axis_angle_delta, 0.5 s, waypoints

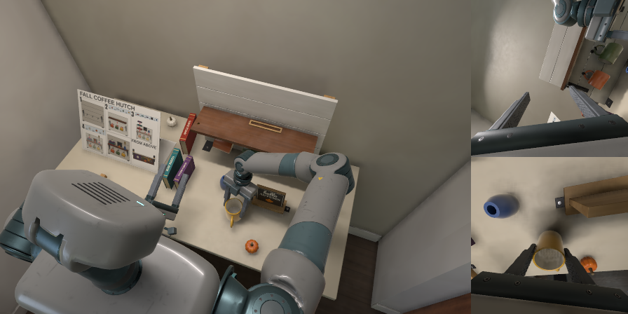R 486 -7 63, -30 9 -95, -30 -95 0, 71. L 464 214 253, 94 0 34, 31 -44 -84, 104. Base. Camera 13 -217 1200, 52 22 -83, 36 -93 -2

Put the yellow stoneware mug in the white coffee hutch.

right position: 3.5 2.8 9.0; rotation: 0.39 -0.59 0.71 18.2; gripper: 6.1
left position: -0.4 -6.0 -2.5; rotation: 0.93 0.00 0.37 33.6
base: 0.0 0.0 0.0
